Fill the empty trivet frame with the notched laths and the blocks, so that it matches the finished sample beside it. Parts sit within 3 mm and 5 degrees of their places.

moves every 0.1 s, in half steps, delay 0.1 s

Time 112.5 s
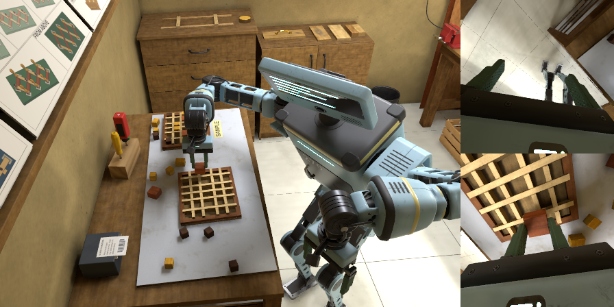C539 R466741528499600499400499495038e478698604 L552704384500600501443500582110e629649394

R519522479500486500500
R509514491
R502504498
hold
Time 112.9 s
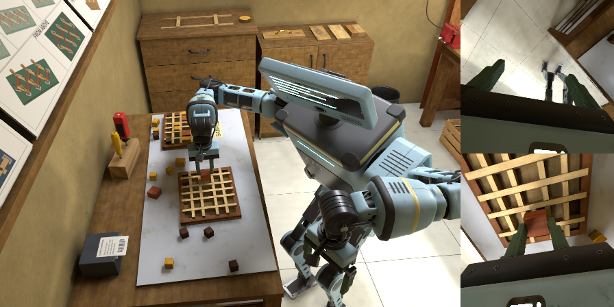C539 R470745524499600499401498486038e476700600 L552704384500600501443500582110e629649394

hold
R500508500
R500518502
R500522502502500500500
R500522500
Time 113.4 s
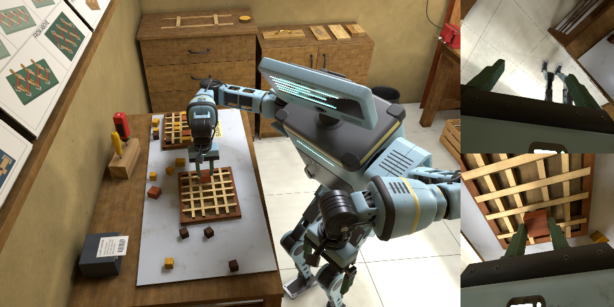C539 R470746524499600499401498486038e476701600 L552705384500600501443500582110e629649394

R500522498
R500522500
R502518500
R500512500
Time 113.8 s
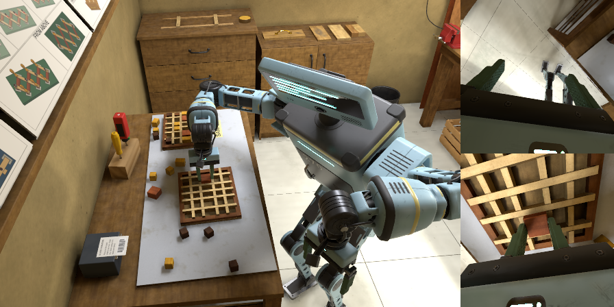C539 R470752524499600500401499486038e476702600 L552705384500600501443500582110e629649394

R500506500
hold
hold
R500502500500500500510
R500502500500500500508
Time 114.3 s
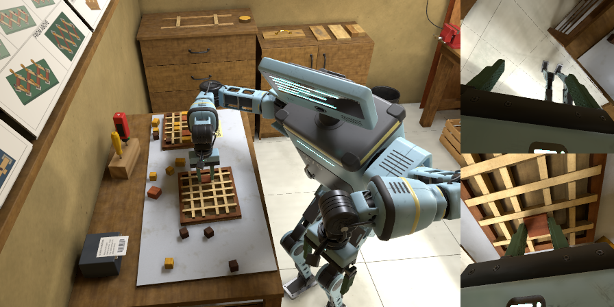C539 R470753524498600500401498486038e476703600 L552704384500600501443500582110e629649394

hold
hold
R500492500
R500478500e500486502
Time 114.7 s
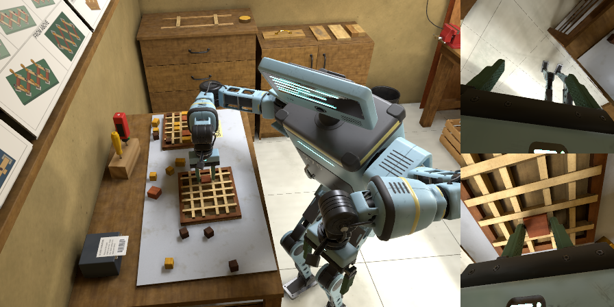C539 R470753524498600500401498486046e476703600 L552705384500600501443500582110e629649394

R488466514
R470458540500498500500
R452464562500496500497
R442480574500494498500
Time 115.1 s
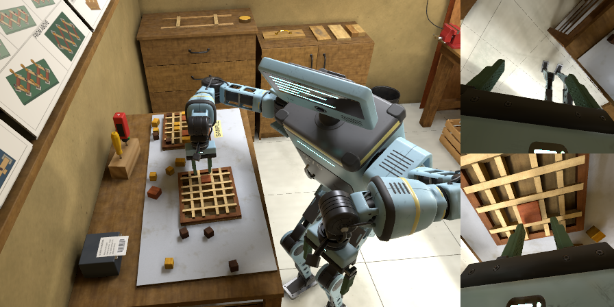C539 R466745529498600500401498485046e478700603 L552705384500600501443500582110e629649394

R437494582500494500500
R437500584500494500500
R435500581500494500497
R435500581500494500500
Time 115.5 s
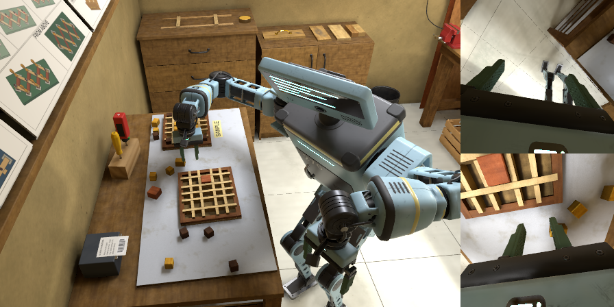C539 R453744547499600499402499480040e485699614 L552705384500600501443500582110e629649394

R437500584
R437500584502496502500
R437500582502494502497
R437500582500494500500
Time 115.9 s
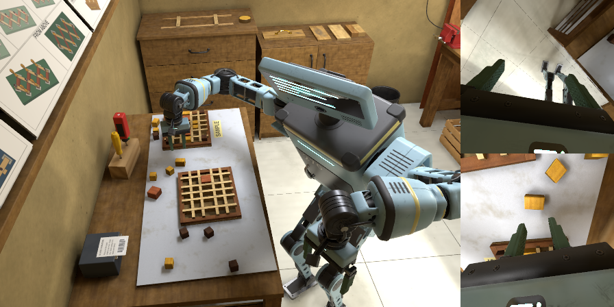C539 R439744565499600500403499477037e490699620 L552704384500600501443500582110e629649394

R435500581500494500500
R435500581500494502500
R437500582502494502500
R437500582502494502500
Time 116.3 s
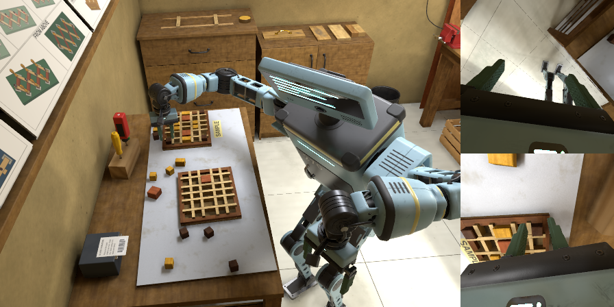C539 R425744583499600499404499472037e491699621 L552704384500600501443500582110e629649394

R438504580502494500500e481496481
R438510576500494500500e476494474
R451514559
R468518538502498502500
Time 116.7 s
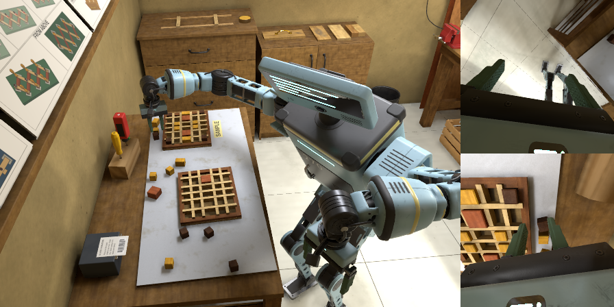C539 R412745600500600499405500468037e487698617 L552705384500600501443500582110e629649394

R483516518
hold
hold
hold
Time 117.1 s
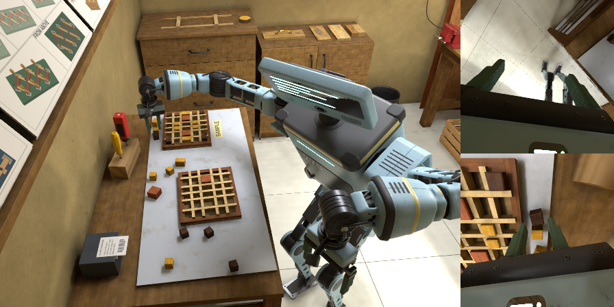C539 R409748603499600499405499468037e485699614 L552704384500600501443500582110e629649394

R500500500
R500504500
R500512500
R500524498502498500500
R500534498
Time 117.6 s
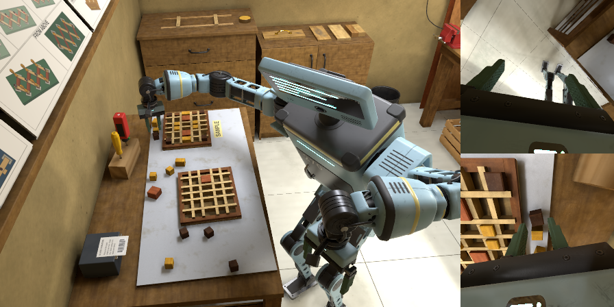C539 R409749603499600500405499468037e485699615 L552704384500600501443500582110e629649394

R500530500
R500518502
R500508500
hold
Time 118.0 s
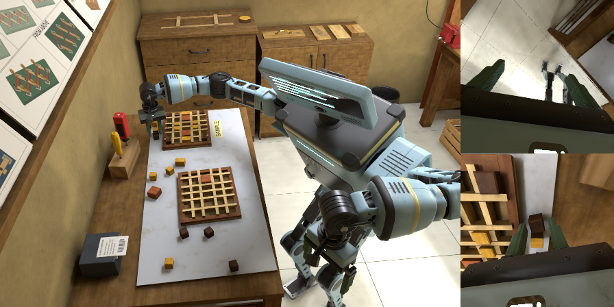C539 R409755603499600501406499467037e485701615 L552705384500600501443500582110e629649394

hold
R500500500500500500480
hold
hold
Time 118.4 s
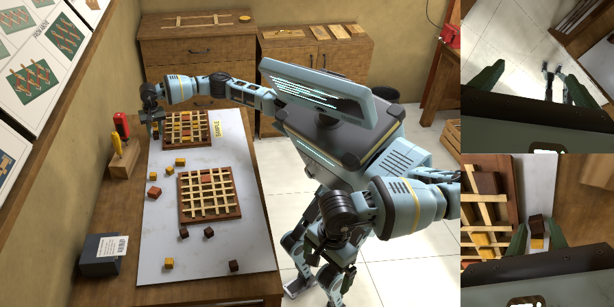C539 R409755603499600500406499467030e485701615 L552704384500600501443500582110e629649394

hold
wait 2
R500484500500500500490
R500466498
R503442492500502500500
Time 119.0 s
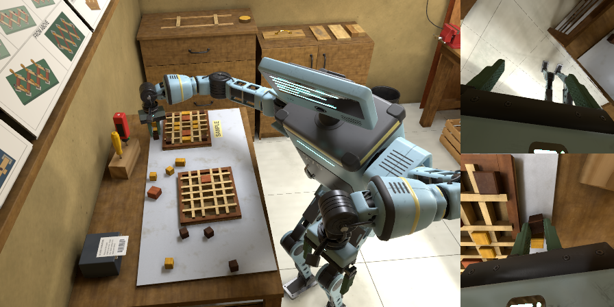C539 R409754603499600500406499467024e485700615 L552705384500600501443500582110e629649394

R511430479
R527444451500504498500
R541470425500506498500
R549490412498506500500
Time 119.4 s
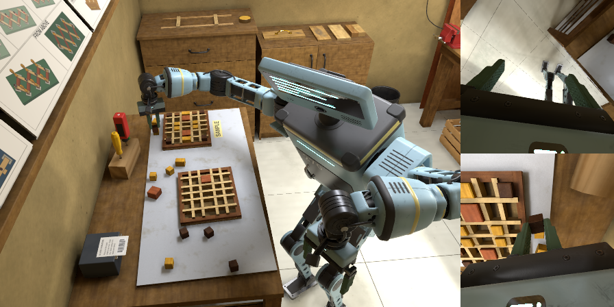C539 R412741598499600501405499469024e486698616 L552704384500600501443500582110e629649394

R552498411498508500500
R552500409498508498500
R550500408498506498500
R552502409498506500500
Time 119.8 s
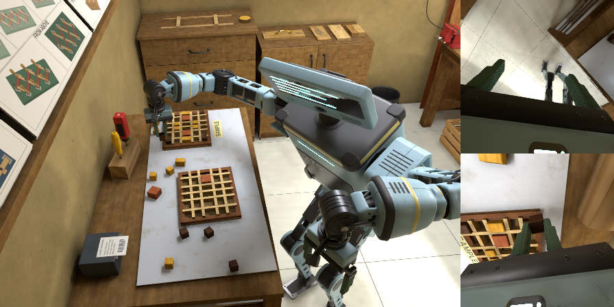C539 R423740579499600500403499474024e488698618 L552704384500600501443500582110e629649394

R552502409500508500500e488494488
R550500408500508498500
R550500408498506498500
R552502409498506500500
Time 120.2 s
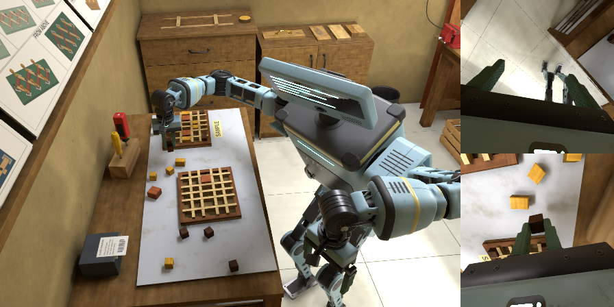C539 R434740559499600500402499479024e485698614 L552704384500600501443500582110e629649394

R550502410498508500500
R549508414500506500500
R544516422500506500500
R530520446
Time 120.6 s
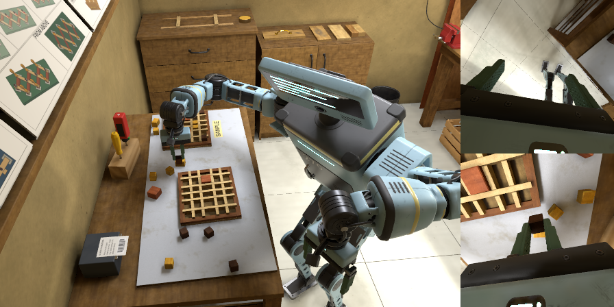C539 R445741540499600500401499484024e480699607 L552704384500600501443500582110e629649394

R516522472
R505514491
R502506498
R500500500
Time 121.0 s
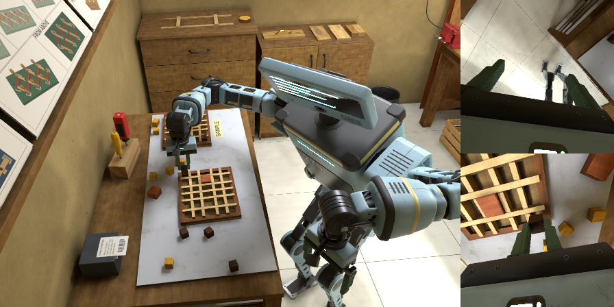C539 R449745532499600500401499486024e477700602 L552705384500600501443500582110e629649394

hold
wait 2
R500508500500502500500
R500516500502502500500
R500522500
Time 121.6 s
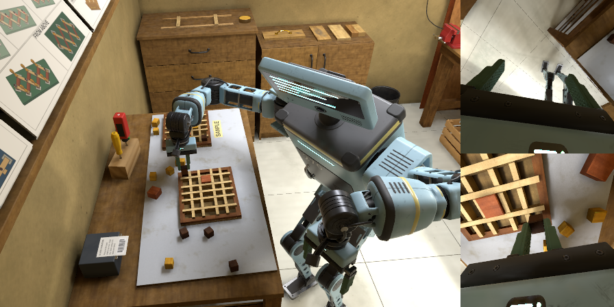C539 R449745532499600500401499486024e477700602 L552704384500600501443500582110e629649394

R500522500
R502524500
R500522500
R500518500e500496500
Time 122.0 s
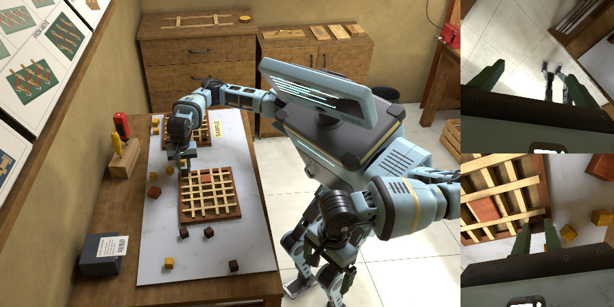C539 R449749532499600501401499486024e477702602 L552705384500600501443500582110e629649394

R500512500
hold
R500502500
hold
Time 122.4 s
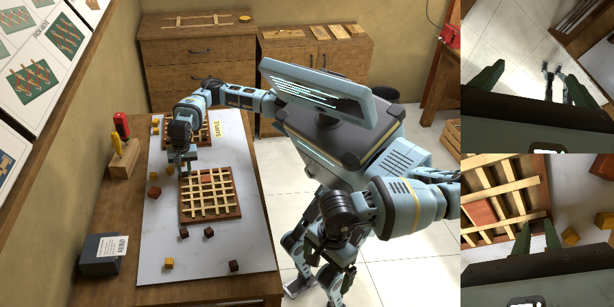C539 R449753532499600501401499486024e477701603 L552704384500600501443500582110e629649394

hold
R500502500500500500510
R500502500500500500508
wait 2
R500490500
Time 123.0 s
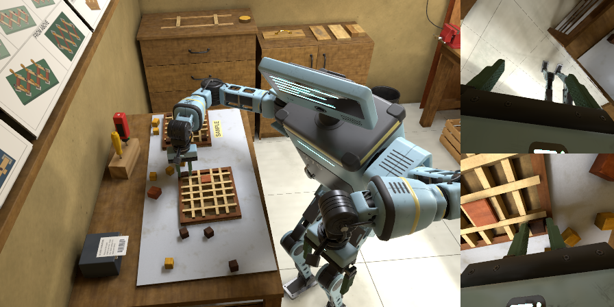C539 R449753532499600501401499486032e477702603 L552705384500600501443500582110e629649394

R500474502
R493462521500504500513
R482456556500512500500
R473468587498520500514
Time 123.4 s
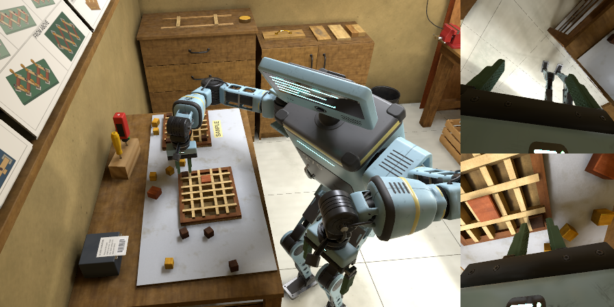C539 R449748533499600501401499487037e478700604 L552705384500600501443500582110e629649394

R469490601498522500500
R473510587500518498500
R482522554500512498500
R490520525500506500500
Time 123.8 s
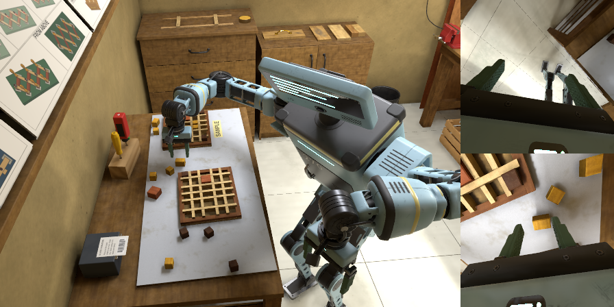C539 R443745553499600500400499502051e486699615 L552704384500600501443500582110e629649394

R497510510
hold
hold
hold
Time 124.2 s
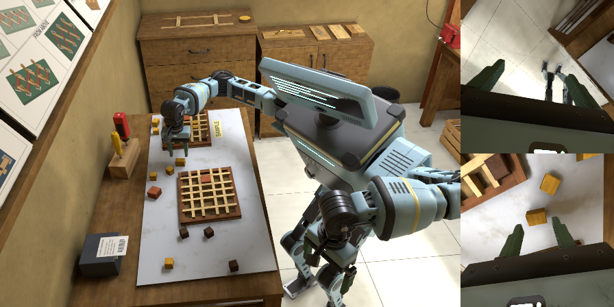C539 R442748556499600500400499505051e487700617 L552704384500600501443500582110e629649394

R500508498502500500500
R502518498
R502530498
R500534500
R500524502
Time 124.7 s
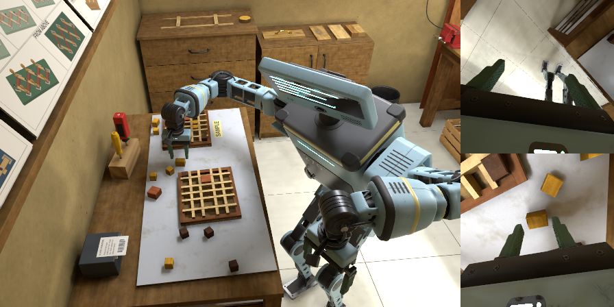C539 R442750556499600501400499504051e487700617 L552705384500600501443500582110e629649394

R500512500
R500504500
hold
R500500500500500500480
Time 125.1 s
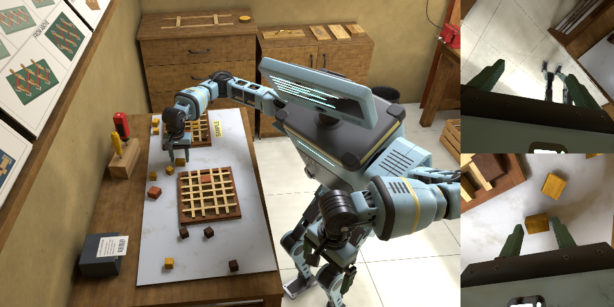C539 R442755556499600501400499504051e487701617 L552704384500600501443500582110e629649394

hold
hold
hold
hold
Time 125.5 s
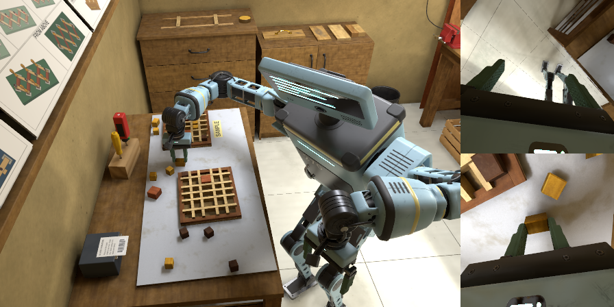C539 R442755556499600501400499504038e487701617 L552704384500600501443500582110e629649394

hold
R500486500500500500490
R500468500
R505444497
R514430488500498500500
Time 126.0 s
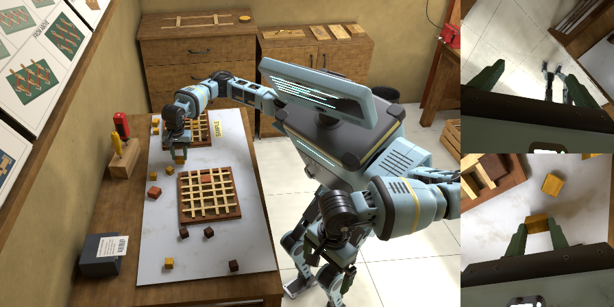C539 R442750556499600501400499504038e487701617 L552705384500600501443500582110e629649394

R539444467500492500500
R562468451500486500500
R575488442500486500500e488492486
R578498441500486498500e483492477
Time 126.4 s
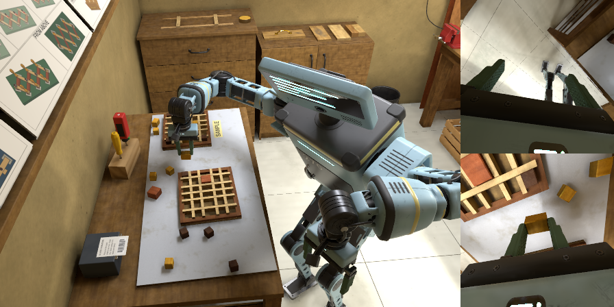C539 R452740548498600501400498498038e486699615 L552705384500600501443500582110e629649394

R574506440500486498500
R566514447500486498500
R546520464498490500500
R525522481
